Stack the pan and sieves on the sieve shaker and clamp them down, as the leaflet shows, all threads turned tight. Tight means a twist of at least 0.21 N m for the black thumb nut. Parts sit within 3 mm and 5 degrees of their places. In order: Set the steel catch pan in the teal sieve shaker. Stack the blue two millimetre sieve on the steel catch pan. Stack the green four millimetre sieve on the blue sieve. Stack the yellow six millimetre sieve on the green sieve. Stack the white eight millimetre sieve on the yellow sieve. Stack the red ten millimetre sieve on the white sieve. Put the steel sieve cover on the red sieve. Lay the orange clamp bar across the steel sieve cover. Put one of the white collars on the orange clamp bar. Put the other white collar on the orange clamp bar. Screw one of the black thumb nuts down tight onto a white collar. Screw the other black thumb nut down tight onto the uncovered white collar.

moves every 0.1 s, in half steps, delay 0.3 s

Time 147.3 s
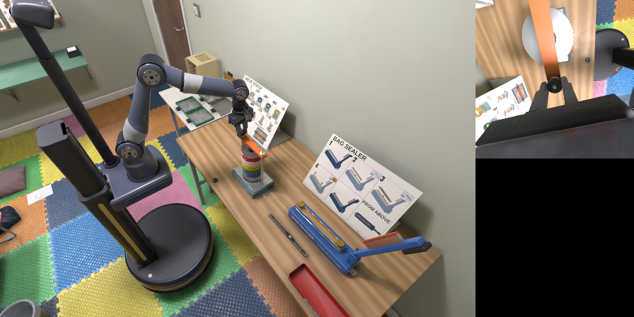C546 R499693479501600500417501444028e423602465

hold
R500498500500520500500
R500498500500542500500
R500498500500552500500
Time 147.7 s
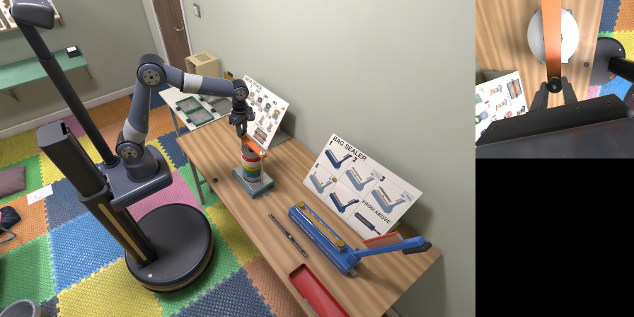C546 R499693479501600500434501425027e422602465

R498498500500550500500
R498498500500534500500
hold
hold
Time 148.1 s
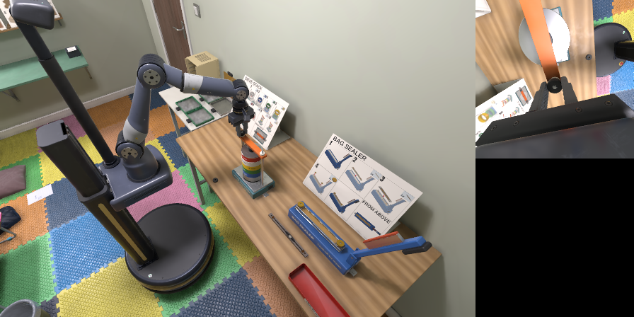C546 R499693479501600500414500449028e423602465

R500498498500502500516
hold
hold
hold
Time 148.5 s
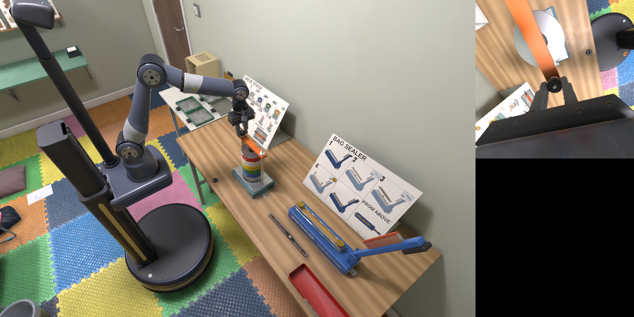C546 R499693479501600500411500454029e423602465

hold
R498500500
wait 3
R498484500
R494470501500498498500
R479470508500490498500
